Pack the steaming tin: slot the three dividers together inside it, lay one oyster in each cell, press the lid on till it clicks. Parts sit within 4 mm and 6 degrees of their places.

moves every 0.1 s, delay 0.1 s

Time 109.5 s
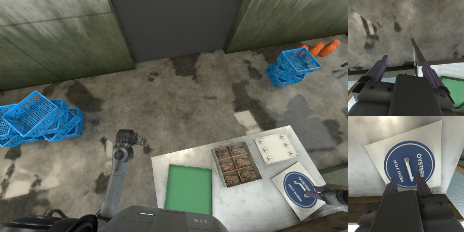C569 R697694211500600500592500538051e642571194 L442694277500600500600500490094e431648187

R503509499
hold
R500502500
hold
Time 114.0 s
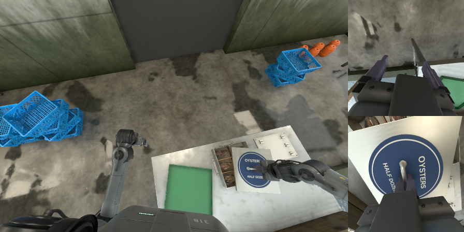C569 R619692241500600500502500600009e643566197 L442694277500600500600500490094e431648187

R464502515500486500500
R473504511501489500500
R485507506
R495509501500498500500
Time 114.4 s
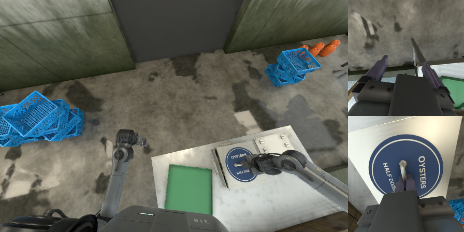C569 R603693247500600500479500598009e641584197 L442694277500600500600500490094e431648187

R499506500
hold
hold
hold
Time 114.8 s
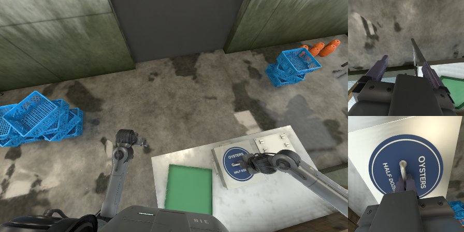C569 R602695248500600500478500597009e640587197 L442694277500600500600500490094e431648187

hold
R501505500
R501510501499501500500
R500511500
R500509500
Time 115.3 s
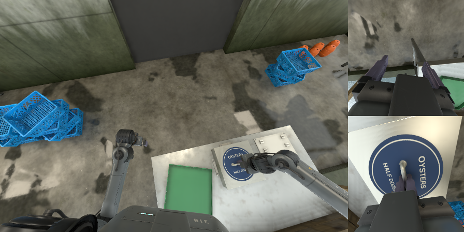C569 R602698248500600499478500598009e640590197 L442694277500600500600500490094e431648187

R501508500
R501508500
R500510500
R500513500
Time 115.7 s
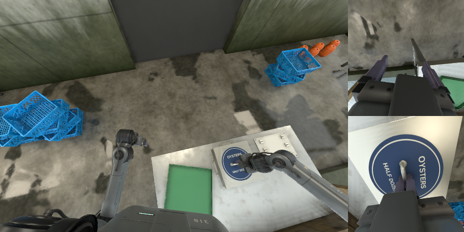C569 R602700248500600499478501598009e639592197 L442694277500600500600500490094e431648187

hold
hold
hold
R501505500
R501499500
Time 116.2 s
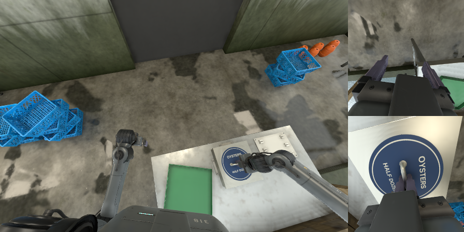C569 R602701248500600499478501598009e639592197 L442694277500600500600500490094e431648187

R501498500
hold
hold
hold
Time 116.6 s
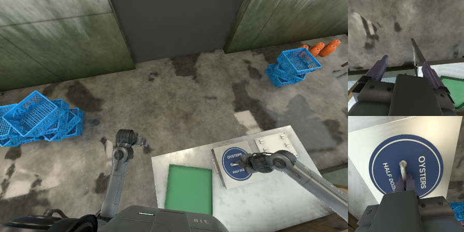C569 R602700248500600499478501598009e639591197 L442693277500600500600500490094e431648187

hold
hold
R501500501500500500517
hold
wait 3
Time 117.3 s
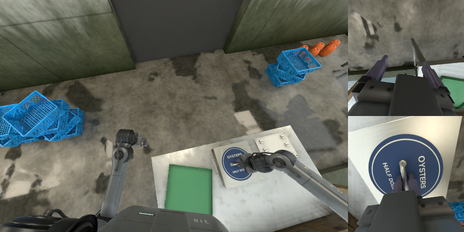C569 R602700248500600499478501598025e639592197 L442694277500600500600500490094e431648187

R499500499
R499498499500500500540
R500490500500500500540
R500481500500500500540
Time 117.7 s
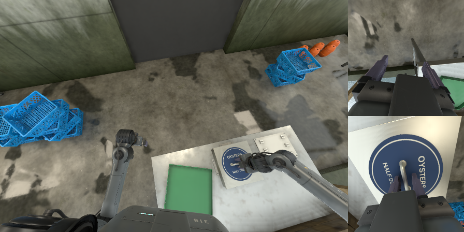C569 R602700248500600499478501598040e639591197 L442694277500600500600500490094e431648187

R500470500500500500539
R500463500
R501461500
R500464500
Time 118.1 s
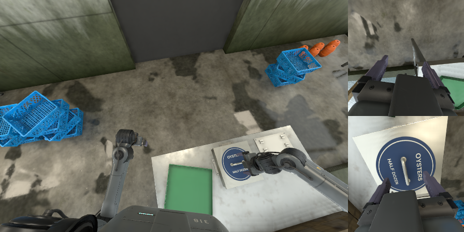C569 R602688248500600500478500598094e641582197 L442694277500600500600500490094e431648187

R500472500
R500481500
R500490500
hold
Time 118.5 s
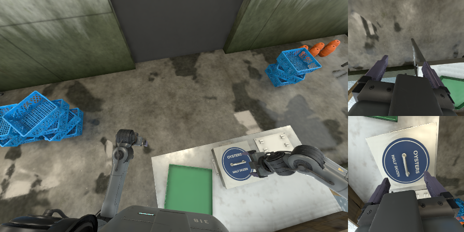C569 R602675248500600499478501598094e643570198 L442694277500600500600500490094e431648187

hold
hold
hold
hold
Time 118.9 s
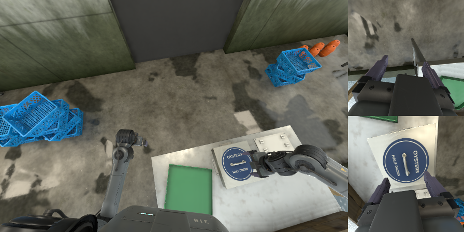C569 R602674248500600499478501598094e643570198 L442694277500600500600500490094e431648187

hold
hold
hold
hold
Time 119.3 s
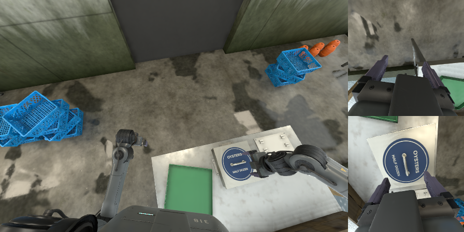C569 R602674248500600499478501598094e643570198 L442694277500600500600500490094e431648187

done
